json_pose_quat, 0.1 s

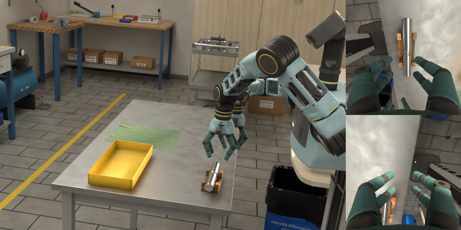R 306 -232 92, 0 0 -100, -100 0 0, 35, tips 19 -26 131, 19 26 131, -19 26 131, -19 -26 131. L 367 -52 124, 0 0 -100, 98 -22 0, 44, tips 19 30 131, 19 -30 131, -19 -30 131, -19 30 131. Base. Camera 509 1382 728, 2 -95 -31, -100 -4 7
{"right": {"position": [0.306, -0.232, 0.092], "rotation": [0.001, 0.707, -0.707, 0.000], "gripper": 0.035, "thumb": [0.019, -0.026, 0.131], "index": [0.019, 0.026, 0.131], "middle": [-0.019, 0.026, 0.131], "ring": [-0.019, -0.026, 0.131]}, "left": {"position": [0.367, -0.052, 0.124], "rotation": [0.000, 0.781, 0.624, 0.000], "gripper": 0.044, "thumb": [0.019, 0.030, 0.131], "index": [0.019, -0.030, 0.131], "middle": [-0.019, -0.030, 0.131], "ring": [-0.019, 0.030, 0.131]}, "base": [0.000, 0.000, 0.000]}

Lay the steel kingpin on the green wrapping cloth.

{"right": {"position": [0.305, -0.232, 0.091], "rotation": [0.001, 0.709, -0.705, 0.000], "gripper": 0.036}, "left": {"position": [0.365, -0.053, 0.118], "rotation": [-0.001, 0.773, 0.635, 0.001]}}
